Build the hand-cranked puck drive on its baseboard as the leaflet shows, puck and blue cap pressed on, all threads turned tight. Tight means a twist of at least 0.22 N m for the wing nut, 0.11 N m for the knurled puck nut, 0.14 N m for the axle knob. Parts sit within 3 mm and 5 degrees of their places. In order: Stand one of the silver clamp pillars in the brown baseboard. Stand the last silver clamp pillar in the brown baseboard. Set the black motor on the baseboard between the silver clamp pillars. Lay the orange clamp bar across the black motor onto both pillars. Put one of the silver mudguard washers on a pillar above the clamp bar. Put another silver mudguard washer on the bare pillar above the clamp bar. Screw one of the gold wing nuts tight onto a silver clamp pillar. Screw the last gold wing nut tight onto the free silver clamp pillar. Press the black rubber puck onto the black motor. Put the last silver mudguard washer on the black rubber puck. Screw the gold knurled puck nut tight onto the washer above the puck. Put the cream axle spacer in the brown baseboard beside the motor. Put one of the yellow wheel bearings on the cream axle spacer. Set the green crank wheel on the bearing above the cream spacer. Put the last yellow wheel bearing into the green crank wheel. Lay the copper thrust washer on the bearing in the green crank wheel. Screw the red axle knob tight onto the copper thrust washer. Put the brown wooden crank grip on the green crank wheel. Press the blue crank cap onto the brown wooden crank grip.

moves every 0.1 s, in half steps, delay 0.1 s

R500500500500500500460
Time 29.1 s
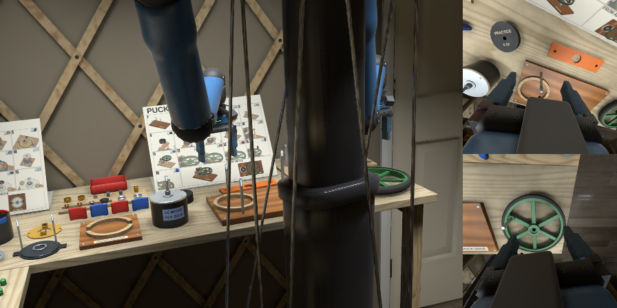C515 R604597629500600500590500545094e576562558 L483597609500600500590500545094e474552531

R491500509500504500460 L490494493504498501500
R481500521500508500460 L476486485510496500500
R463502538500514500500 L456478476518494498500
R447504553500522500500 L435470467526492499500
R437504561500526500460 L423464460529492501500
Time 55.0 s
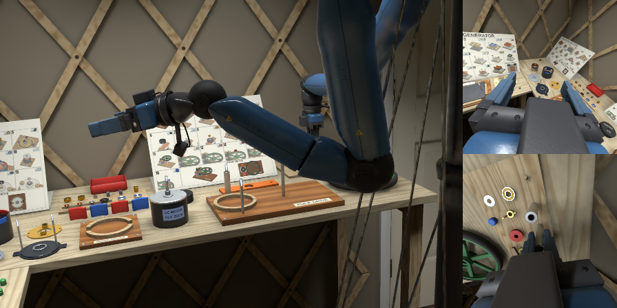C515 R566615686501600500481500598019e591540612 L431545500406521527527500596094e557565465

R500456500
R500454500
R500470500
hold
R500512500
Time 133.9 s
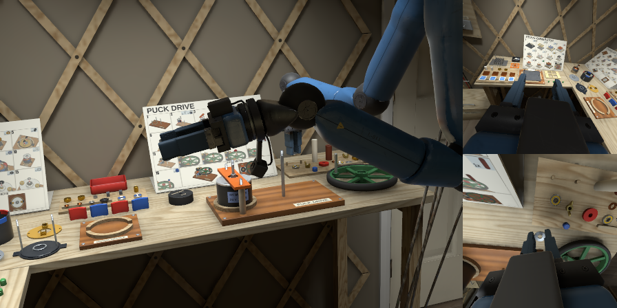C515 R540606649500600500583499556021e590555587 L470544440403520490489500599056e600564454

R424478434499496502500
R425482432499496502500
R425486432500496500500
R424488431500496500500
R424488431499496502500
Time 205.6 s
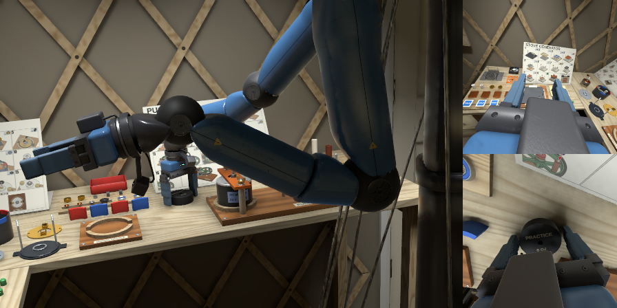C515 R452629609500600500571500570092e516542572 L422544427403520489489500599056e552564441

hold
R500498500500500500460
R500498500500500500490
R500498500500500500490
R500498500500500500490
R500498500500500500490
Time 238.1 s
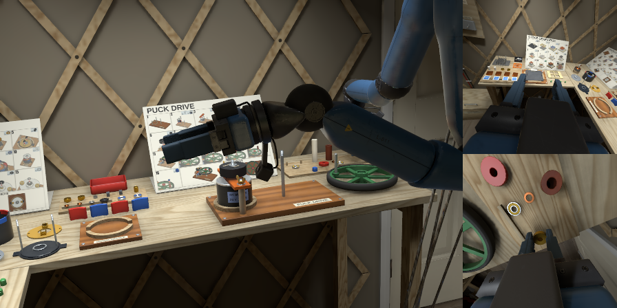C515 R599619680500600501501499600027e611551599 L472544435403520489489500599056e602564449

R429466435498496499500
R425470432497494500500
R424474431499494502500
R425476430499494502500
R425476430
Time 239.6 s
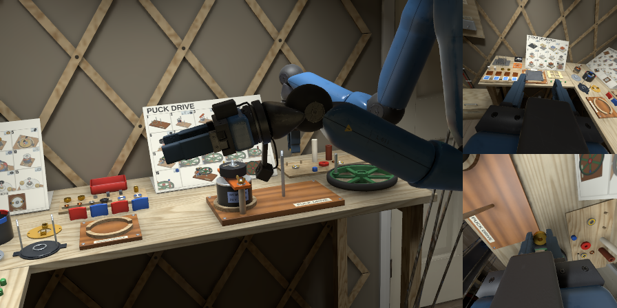C515 R538599623500600501485499599027e594560571 L472544435403520489489500599056e602564449

R425480432500494500500
R424478431500494500500
R425478430
R427480431497496500500
R427480431497494500500
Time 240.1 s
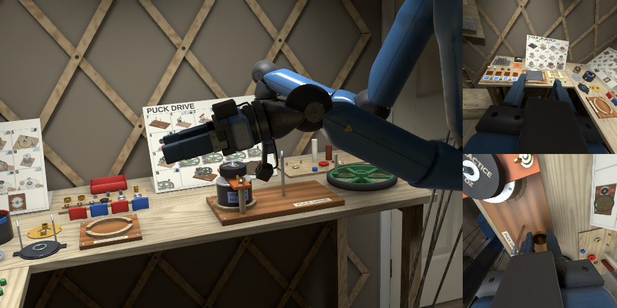C515 R519594606500600501481499598027e586557568 L472544435403520489489500599056e602564449

R425480432500494500500
R429480435500494500500
R435480439499494502500
R452486456
R471492472
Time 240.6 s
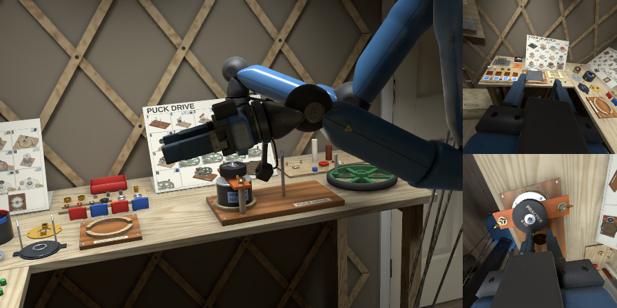C515 R498588587500600500475500597027e571550564 L472544435403520489489500599056e602564449

R485494487
R492496494
R497498498500498500500
hold
hold
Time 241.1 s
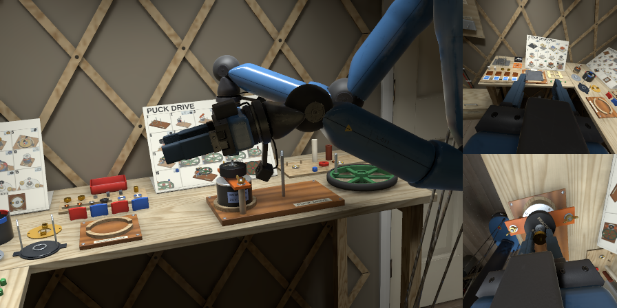C515 R494587584500600500475500597027e569549563 L472544435403520489489500599056e602564449

R501502498
R501504498
R500508500
R500508500
R500508500
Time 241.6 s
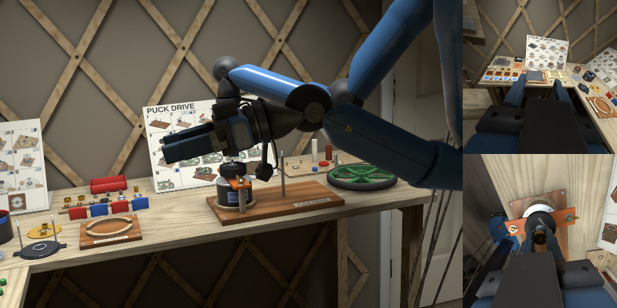C515 R494588584500600500475500597027e569549563 L472544435403520489489500599056e602564449

R500510500
R500510500
R500508500
R500510500
R503510500
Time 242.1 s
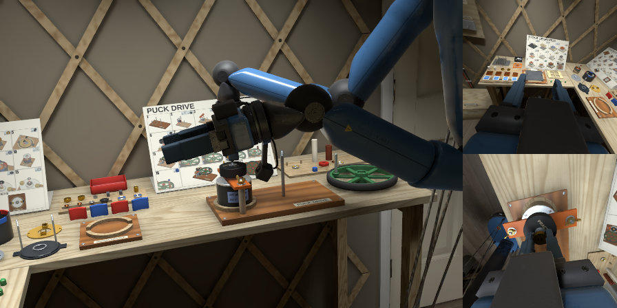C515 R494591584500600500475500597027e570550563 L472544435403520489489500599056e602564449

R503510500
R500510500
R500508500
hold
hold
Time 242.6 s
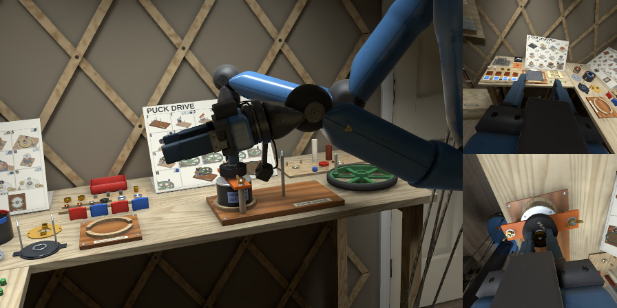C515 R494593584500600500475500597027e570550563 L472544435403520489489500599056e602564449

hold
R501504498500546500500
R501504498500592500500
R501504498500608500500
R501504498500610500500
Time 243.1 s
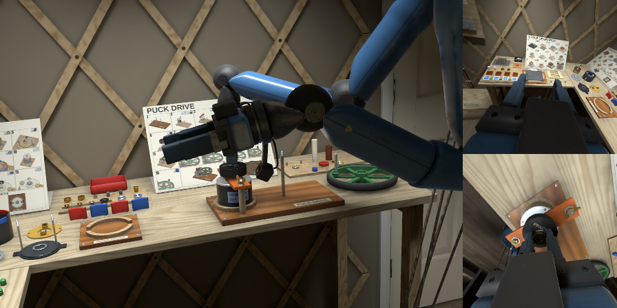C515 R494593584500600500528500596027e570550563 L472544435403520489489500599056e602564449

R501504498500610500500
R501504498500602500500
R501504498500564500500
hold
R501504498500504500500
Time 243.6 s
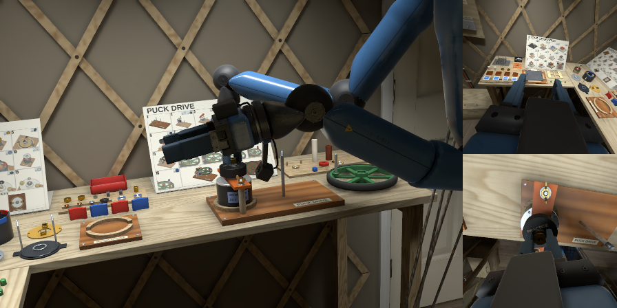C515 R494594584500600501583500556027e570550563 L472544435403520489489500599056e602564449

hold
R502504497500500500510
R507506490500500500505
R513508485
R513508492
R506504512
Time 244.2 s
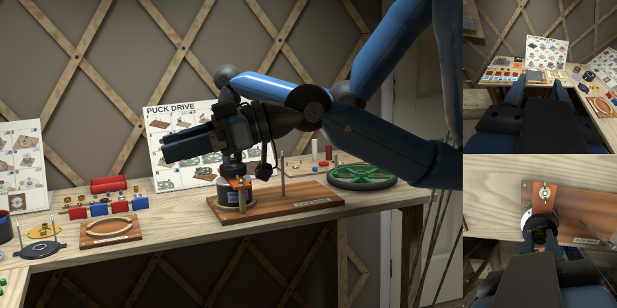C515 R495595583500600501583500555037e572551562 L471544436403520489489501599056e602564449

R491496530
R483498534
R478498521
R480498501
R497498480
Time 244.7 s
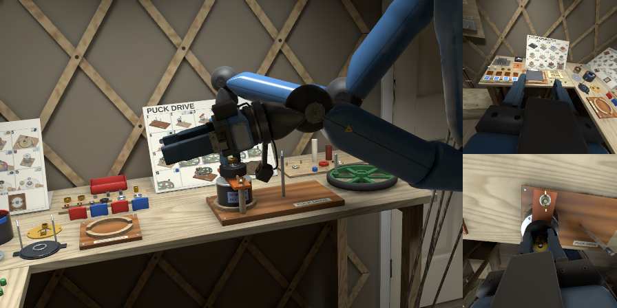C515 R491595587500600500583500555032e567548565 L472544435403520489489500599056e602564449

R516498467
R523498457
R522498462
R523498482
R518498503
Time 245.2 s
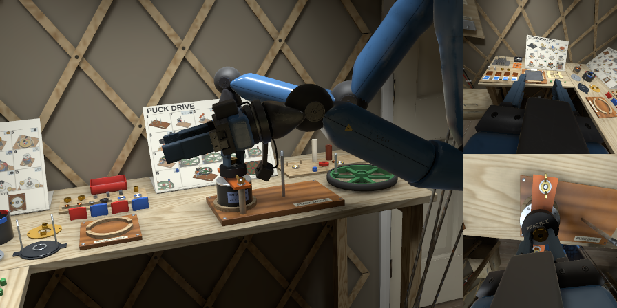C515 R496595581500600501583500555032e572551561 L472544436403520489489500599056e602564449

R503500524
R486500534
R478500541
R479500539
R479500519
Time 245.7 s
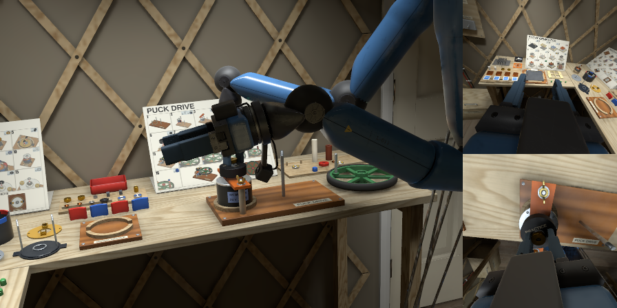C515 R493595586500600500583500556032e569549565 L471545435403520489489500599056e602564449

R482500497
R496498478500500500500
R514498466
R522498459
R522498462
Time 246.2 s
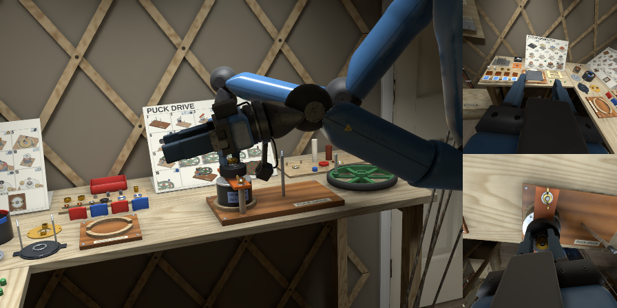C515 R493595584500600500583500555032e569549563 L472544436403520490489500599056e602564450

R523498482
R519500501
R504500522
R486500534
R478500541
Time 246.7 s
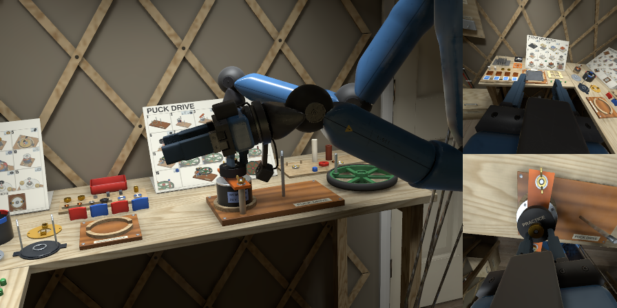C515 R496595582500600500583500556032e571551563 L472544435403520489489500599056e602564449

R479500539
R479498519
R482498497
R497498476
R514500466
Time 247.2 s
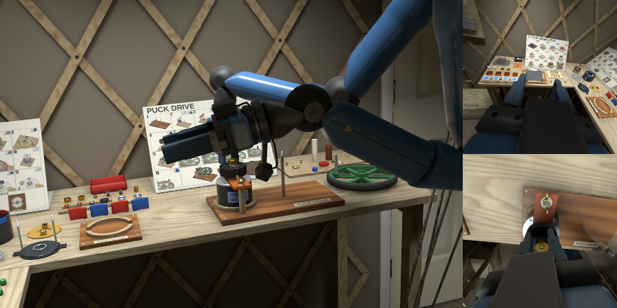C515 R491595587500600500583500555032e567548564 L472544436403520489489500599056e602564449

R522500459
R522498462
R521498481
R519500504
R504500525
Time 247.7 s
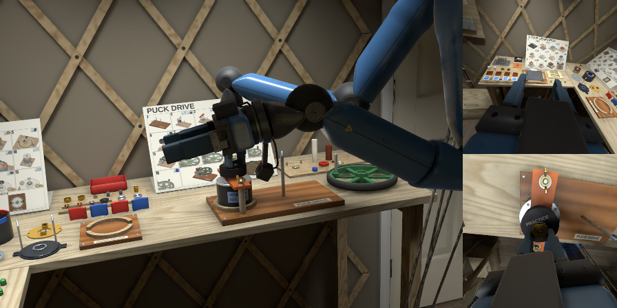C515 R497594580500600500583500555032e573552561 L472544435403520489489500599056e602564449

R486500534
R478500541
R479500539
R479498519
R482498497
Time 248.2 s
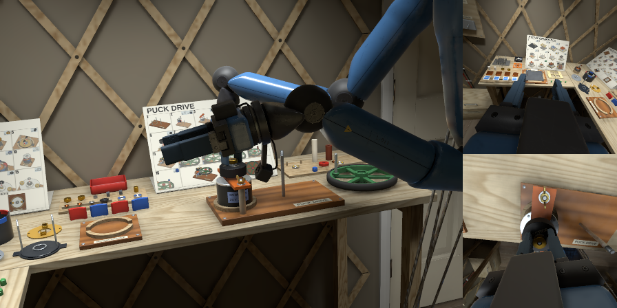C515 R492595587500600500583500556032e568548565 L471545435403520489489500599056e602564449

R498498479
R516500467
R522500459
R522498462
R521498481
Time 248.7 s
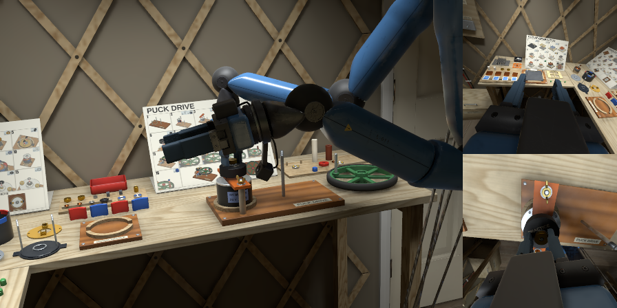C515 R495595581500600501583500555032e571551561 L472544436403520490489500599056e602564449

R519500504
R504502522
R486500534
R478500541
R479500539
